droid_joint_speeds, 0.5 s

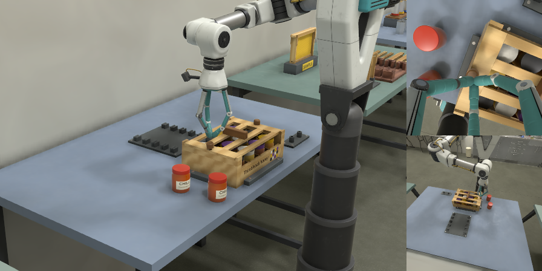R joints 74 20 -94 102 -107 84 1, 383 50 147, 0 0 -100, -12 -99 0, 0, tips 0 -6 199, 5 2 198, -5 2 198. Torso joints 482. Base. Camera -561 1389 800, 55 -75 -37, -80 -60 3

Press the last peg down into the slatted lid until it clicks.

[-0.04, 0.00, -0.03, -0.04, -0.05, -0.04, -0.02, 0.98, 0.000, -0.017, 0.007, 0.023, 0.014, 0.012, -0.024, 0.014, 0.012, 0.000, 0.001, 0.000, 0.000]
